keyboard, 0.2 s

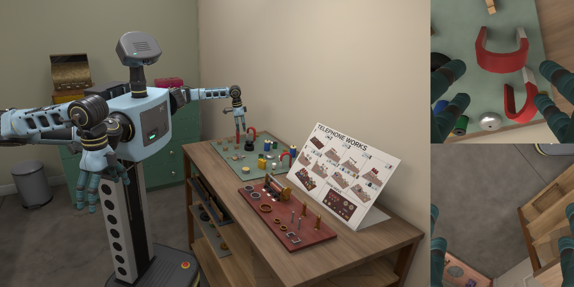R -292 423 634, 0 100 1, 37 -1 93, 112, tips 19 -66 131, 19 66 131, -19 66 131, -19 -66 131. L 149 628 1631, 17 99 0, 1 -1 100, 66, tips 19 41 131, 19 -41 131, -19 -41 131, -19 41 131. Base. Camera 735, 0 41 91, 100 1 0

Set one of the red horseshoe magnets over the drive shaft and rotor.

L> f12
